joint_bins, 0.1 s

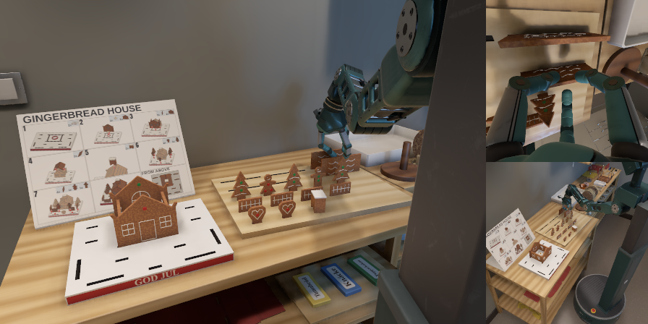R joints 6 55 52 22 -95 97, 677 -68 87, 10 -33 -94, -23 -93 30, 28, tips 0 -22 152, 20 12 152, -19 11 152. Torso joints 635. Base. Camera -325 243 448, 93 0 -36, -1 -100 -2

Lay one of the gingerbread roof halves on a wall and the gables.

128 127 127 128 130 127 35 128 130 128 127 127 128 130 127 128 128 128 128 128
